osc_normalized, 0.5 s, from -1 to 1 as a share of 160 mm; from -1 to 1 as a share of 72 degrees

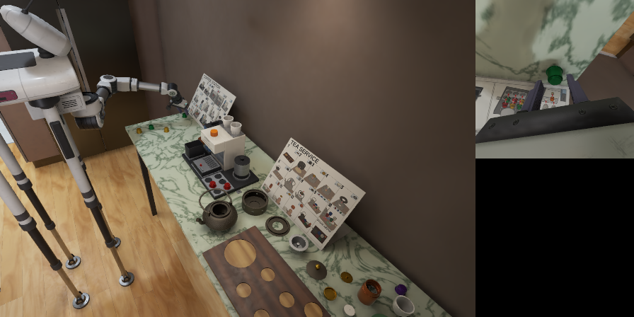R 829 264 37, 36 19 -91, -48 88 0, 46. Base. Camera 184 -1313 964, 46 64 -62, 83 -55 4

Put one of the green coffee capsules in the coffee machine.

[0.001, 0.000, -0.077, 0.000, 0.000, 0.000, 0.16, 0.000, 0.000, 0.000]
